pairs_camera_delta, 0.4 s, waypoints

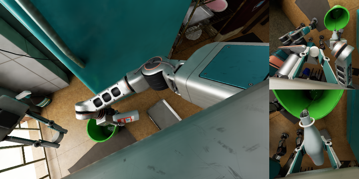R -85 184 691, 47 37 80, -24 -82 52, 50. L -258 158 370, 51 58 63, 22 -80 56, 33. Camera 1061, 0 -36 -93

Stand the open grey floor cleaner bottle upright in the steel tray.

R: position x=-4 y=-2 z=-7 rotation rx=-2.2 ry=-8.9 rz=+3.5 grip=-9 | L: position x=+0 y=+0 z=+0 grip=-9
